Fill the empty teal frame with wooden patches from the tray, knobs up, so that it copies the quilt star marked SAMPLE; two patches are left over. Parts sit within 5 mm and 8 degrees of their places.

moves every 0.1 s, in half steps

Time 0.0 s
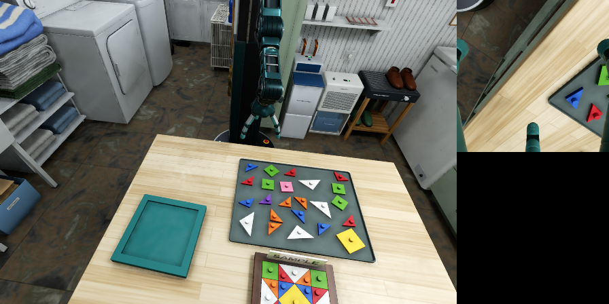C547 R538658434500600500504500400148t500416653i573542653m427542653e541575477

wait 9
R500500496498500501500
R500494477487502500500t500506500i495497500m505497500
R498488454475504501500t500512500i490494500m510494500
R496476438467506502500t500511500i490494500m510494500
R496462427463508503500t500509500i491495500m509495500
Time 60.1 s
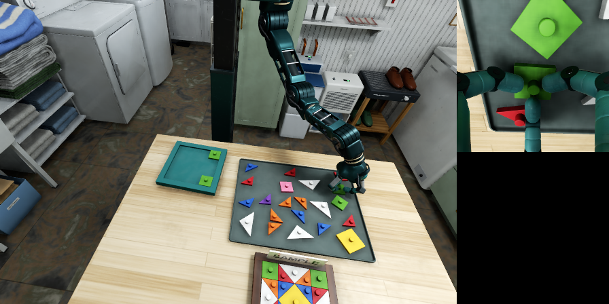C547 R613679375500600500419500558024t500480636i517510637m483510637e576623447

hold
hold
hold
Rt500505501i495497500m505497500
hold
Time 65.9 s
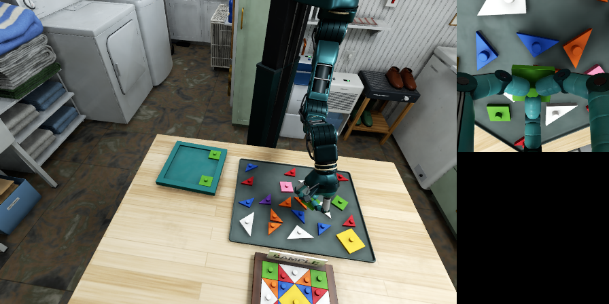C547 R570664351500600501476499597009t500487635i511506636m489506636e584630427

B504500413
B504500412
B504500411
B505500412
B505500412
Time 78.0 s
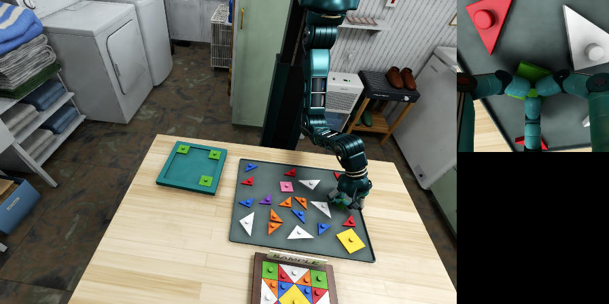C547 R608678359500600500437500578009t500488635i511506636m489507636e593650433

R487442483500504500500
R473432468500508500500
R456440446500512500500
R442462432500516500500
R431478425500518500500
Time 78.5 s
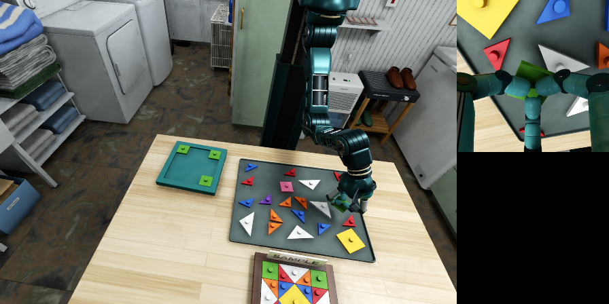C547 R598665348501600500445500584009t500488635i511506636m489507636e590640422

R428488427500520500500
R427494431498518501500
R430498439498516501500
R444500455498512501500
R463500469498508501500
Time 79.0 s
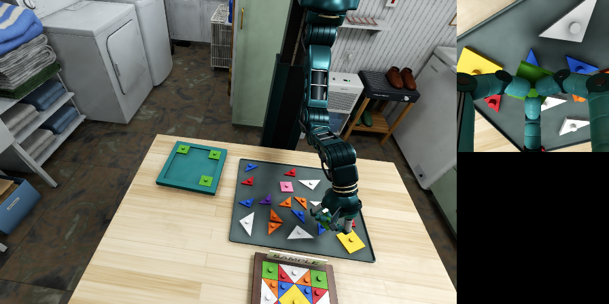C547 R582664333501600501457500590009t500488635i511506636m489507636e582627411

R482502486498504501500
hold
R500500500
hold
R502500499 B499500499
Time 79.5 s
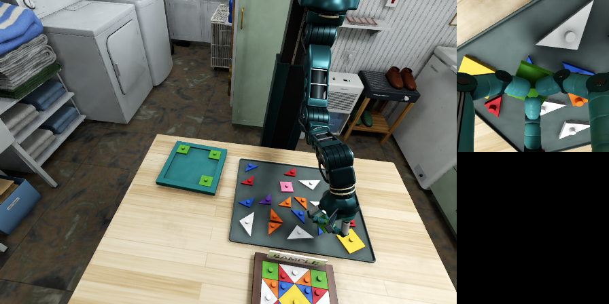C547 R580664331500600500458500591009t500488635i511506636m489507636e581626410

B492500492
B479500479
R498496505 B464501463
B452502450
B443503442
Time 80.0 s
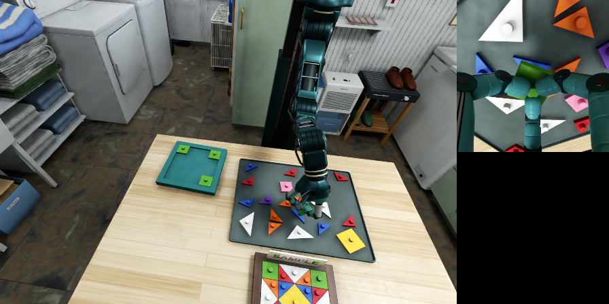C547 R563664349500600500469500595009t500488635i511506636m489507636e574626424

R498496505 B437503438
B436504437
B441503441
B449503449
B460502462
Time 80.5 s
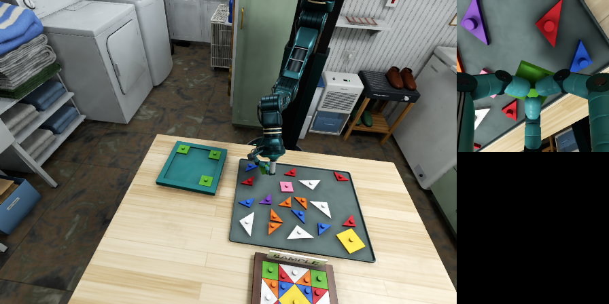C547 R538664388500600499489501599009t500488635i511506636m489507636e564626460

R502504493 B474501475
B491500490
R503506490 B507500490
B523500479
R496504495 B537499462
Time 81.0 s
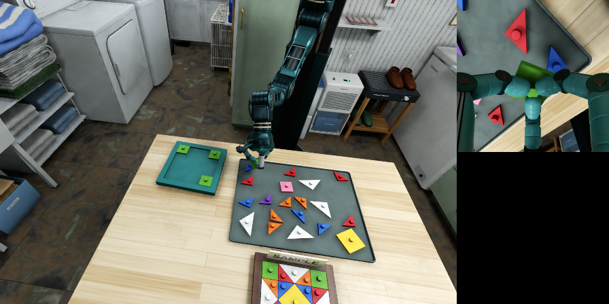C547 R529664391500600499495501600009t500488635i511506636m489507636e561626465

R493502498 B550498448
R491504499 B558497440
B563497436
B564496435
R501498502500502500500 B561497438
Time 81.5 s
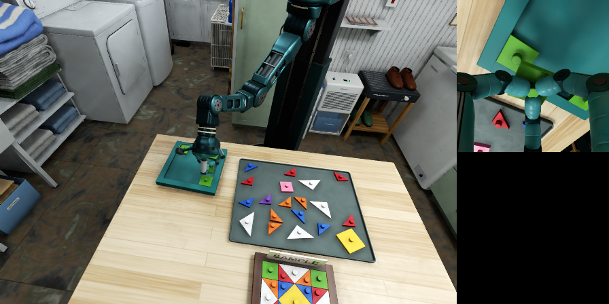C547 R480665385500600500517500599009t500488635i511506636m489507636e529626451

B554497446
R501498504500500500500 B543498458
R503496503 B530499470
B515500487
R508494499
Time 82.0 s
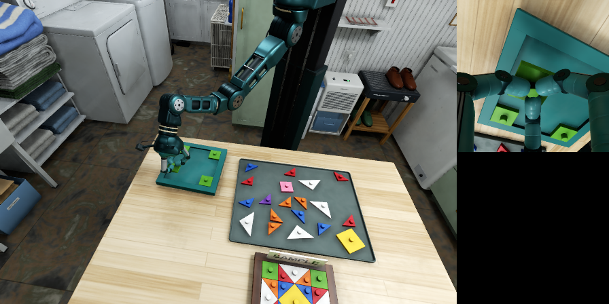C547 R454665386501600500528500596009t500488635i511506636m489507636e507626445

hold
R504496500
hold
hold
hold
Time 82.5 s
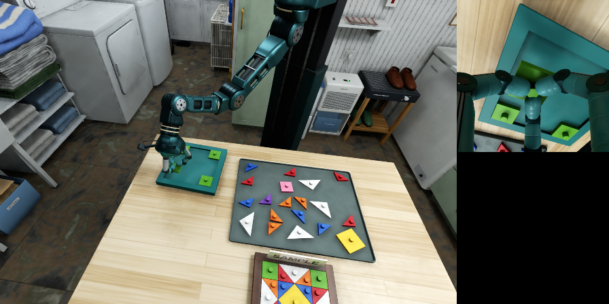C547 R455664386500600500528500596009t500488635i511506636m489507636e507626445

hold
hold
hold
hold
R482512503500502500500
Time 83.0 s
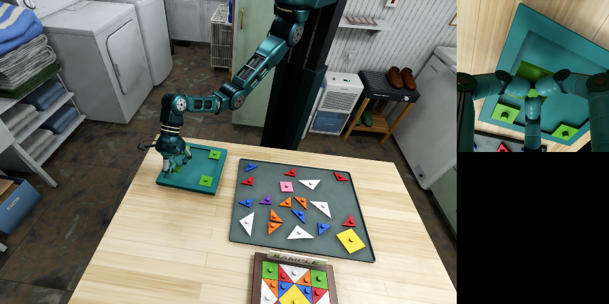C547 R455664386500600500528500596009t500488635i511506636m489507636e507626445

R467522504500504500500t500511492i483489484m517489484
R472532504500504500500
R485534501
R494526500
hold
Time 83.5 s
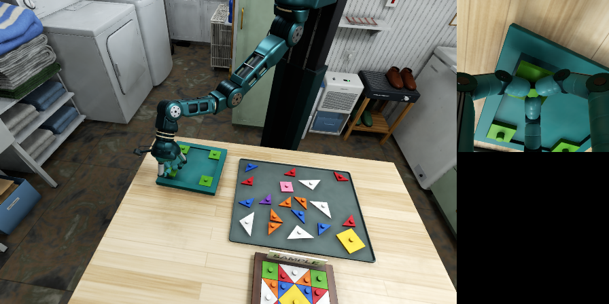C547 R450671386501600500530500595009t500488635i511506636m489507636e505624446

R500500500
hold
hold
R502506499
R502514499
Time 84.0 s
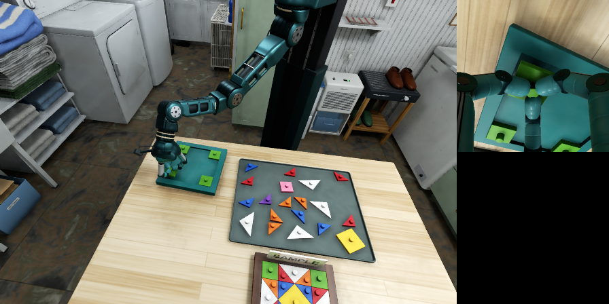C547 R450672386500600500530500595009t500488635i511506636m489507636e505624446

R503518501
R501516502
R500514500
R500512500
R499510498
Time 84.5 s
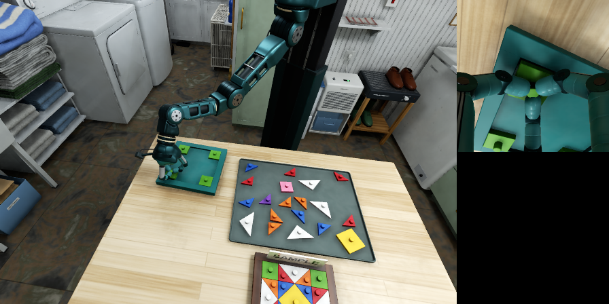C547 R451676386500600500530500595009t500488635i511506636m489507636e506625446

R499508498
R497506499
R497504499
Rt500511493i483489484m517489484
Ri483489484m517489484
Ri483489484m517489484
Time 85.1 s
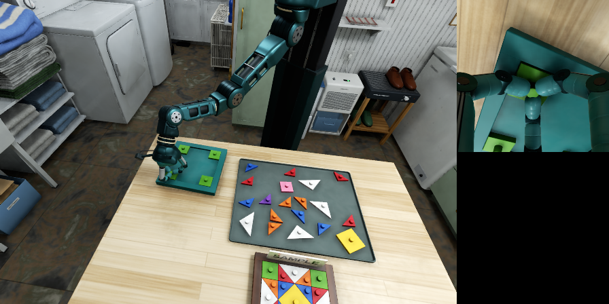C547 R450677386500600500530500595009t500488635i511506636m489507636e505624446

Ri483489484m517489484
Rt500508495i487491489m513491489
Rt500503499i495497497m505497497
R500500500t500499500i501500500m499500500
Rt500498500
R500500500t500498500i502501500m498501500
R500498500t500497500i502501500m498501500
Rt500495500i505503500m495503500
Ri505503500
hold
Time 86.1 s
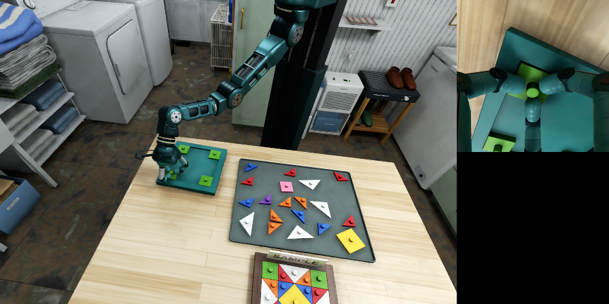C547 R450677386500600500530500595020t500481636i516509636m484509636e505624446

Rt500498501
Rt500499501
R500496500
R500484500
R500466500
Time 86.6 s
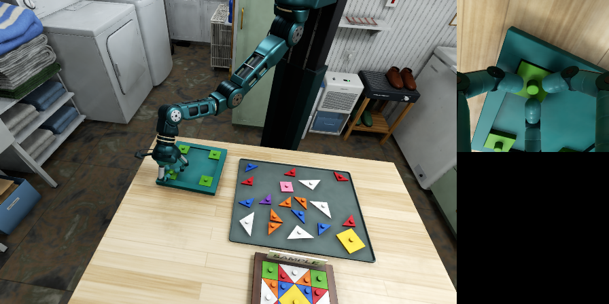C547 R450675386500600500530500595024t500480636i518510636m482510636e505624446

R502440495
R509420490500498500500
R519412478500494500500
R532420466502490499500
R544438453502486499500
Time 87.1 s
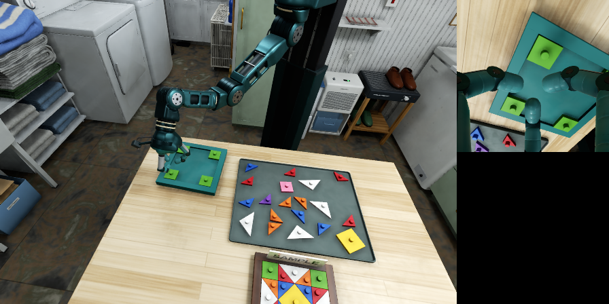C547 R455655381500600500525500597024t500480636i518510636m482510636e505619442

R549460449500486500500
R544482458500488500500
R530492472500492500500
R514498486
R504500494499498498500
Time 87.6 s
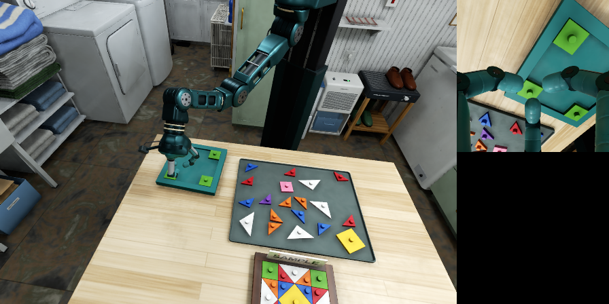C547 R463651373500600500518500598024t500480636i518510636m482510636e508616436

hold
hold
B500500501
B500500507
B500500518
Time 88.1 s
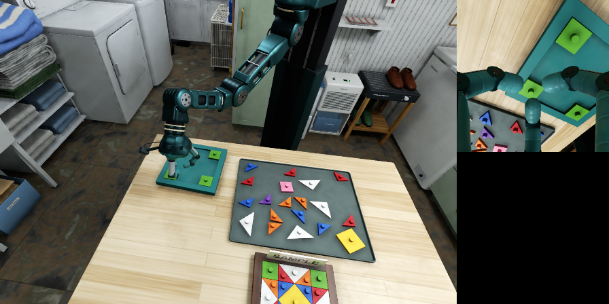C547 R463651372501600500517500599024t500480636i518510636m482510636e508615436

R502500499 B501500533
R504500499 B501500546
B501500558
R503500497 B501500567
B502500573
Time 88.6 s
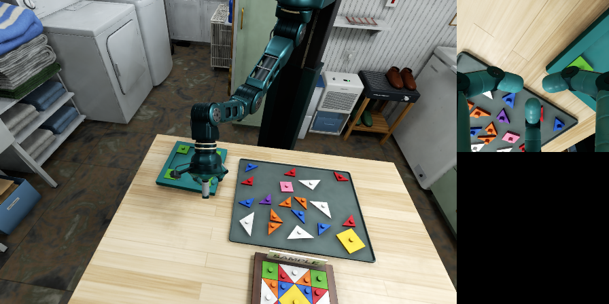C547 R492651352501600500497500600024t500480636i518510636m482510636e521615425

B502500578
R500500500 B502500581
B502500580
B502500577
R501500502 B501500572
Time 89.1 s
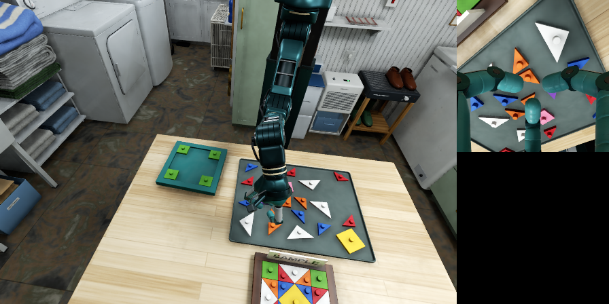C547 R538651334500600500470500595024t500480636i518510636m482510636e545615412

B501500564
B501500554
B501500542
R496500500 B500500529
B500500515
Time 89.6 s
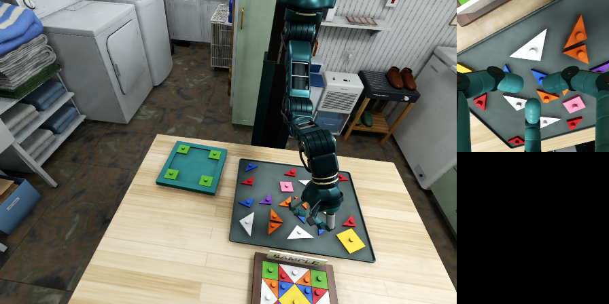C547 R564652330500600500456500590024t500480636i518510636m482510636e562615408

R494498500
hold
hold
hold
hold
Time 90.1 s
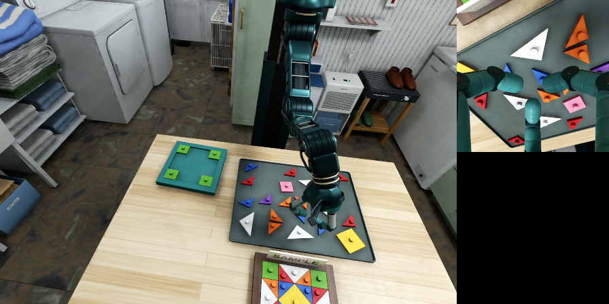C547 R565651330500600500455500589024t500480636i518510636m482510636e563615408

R498522501
R496550500
R496580500
R499594498
R500590500
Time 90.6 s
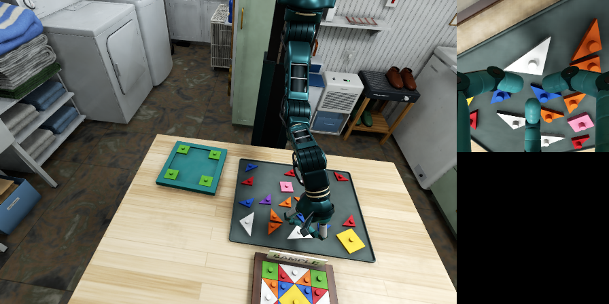C547 R564668330500600501455500589024t500480636i518510636m482510636e563619410

R500572500
R500550500
R500532500
R500520500
R500516500
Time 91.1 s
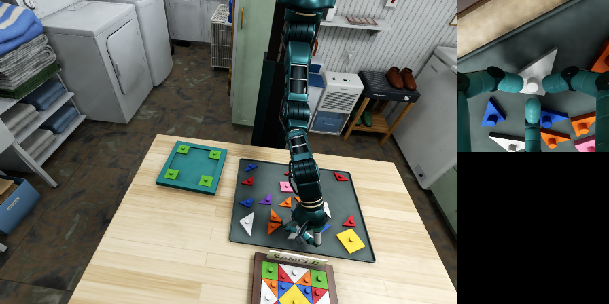C547 R564678330501600500455500589024t500480636i518510636m482510636e563622411

R500514500
R500510500
hold
R500502500
Rt500503500i498499500m502499500
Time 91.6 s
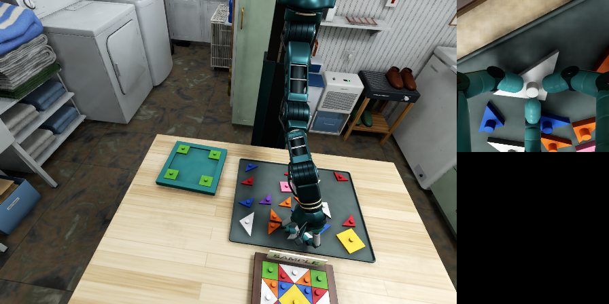C547 R564680330500600500455500589024t500480636i518510636m482510636e563622412

Rt500505500i496498500m504498500
Rt500505500
Rt500504500i496498500m504498500
Rt500504500i496498500m504498500
Rt500504500i496498500m504498500
